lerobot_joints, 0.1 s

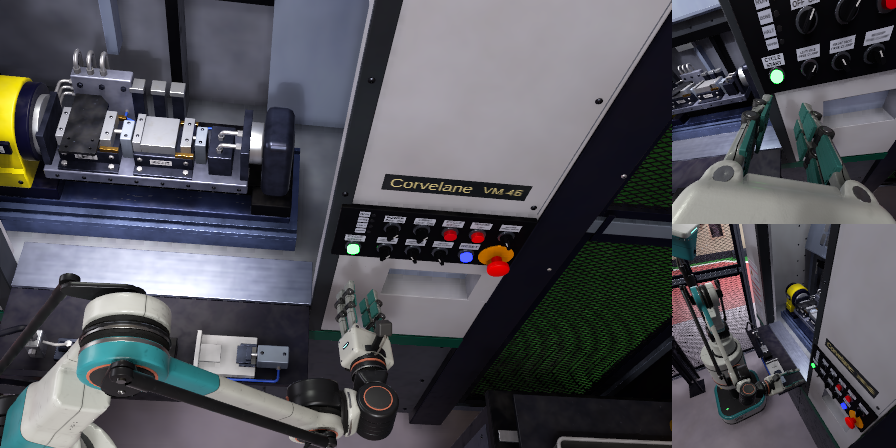R joints 85 29 136 75 88 -63, 323 -555 267, 96 6 -26, -6 -90 -43, 41. Torso joints 22. Camera -325 -361 1424, 58 -11 -81, 0 -99 13
{"j1.pos": 85.0, "j2.pos": 29.2, "j3.pos": 136.0, "j4.pos": 74.8, "j5.pos": 88.4, "j6.pos": -63.3, "grip.pos": 34, "t1.pos": 21.6}

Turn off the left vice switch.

{"j1.pos": 84.9, "j2.pos": 33.9, "j3.pos": 137.7, "j4.pos": 82.9, "j5.pos": 86.3, "j6.pos": -61.4, "grip.pos": 34, "t1.pos": 21.6}
